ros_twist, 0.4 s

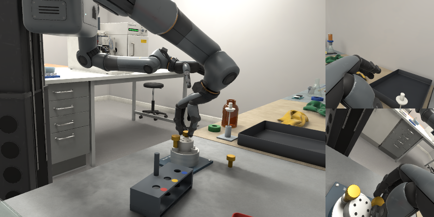R 451 -165 94, 1 0 -100, -60 80 0, 15, tips 17 32 123, 25 63 124, 6 64 124, -14 43 56. L 542 152 216, 43 -64 -64, -90 -29 -32, 96, tips 17 13 122, 29 -106 123, 6 -107 125, -18 -107 121. Base. Camera 342 -971 337, 4 98 -21, 100 -3 4

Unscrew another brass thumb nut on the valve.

right_twist: {linear: {x: 0.002, y: 0.000, z: 0.003}, angular: {x: 0.00, y: 0.01, z: 2.09}}
right_gripper: {position: 0.001}
right_thumb: {thumb_x: -0.003, thumb_y: -0.008, thumb_z: 0.005}
right_index: {index_x: 0.000, index_y: 0.002, index_z: 0.002}
right_middle: {middle_x: 0.000, middle_y: 0.003, middle_z: 0.000}
right_ring: {ring_x: 0.000, ring_y: 0.000, ring_z: 0.000}
left_twist: {linear: {x: 0.000, y: 0.000, z: 0.000}, angular: {x: 0.00, y: 0.00, z: 0.00}}
left_gripper: {position: 0.096}
left_thumb: {thumb_x: 0.000, thumb_y: 0.000, thumb_z: 0.000}
left_index: {index_x: 0.000, index_y: 0.000, index_z: 0.000}
left_middle: {middle_x: 0.000, middle_y: 0.000, middle_z: 0.000}
left_ring: {ring_x: 0.000, ring_y: 0.000, ring_z: 0.000}
cmd_vel: {linear: {x: 0.000, y: 0.000}, angular: {z: -0.002}}
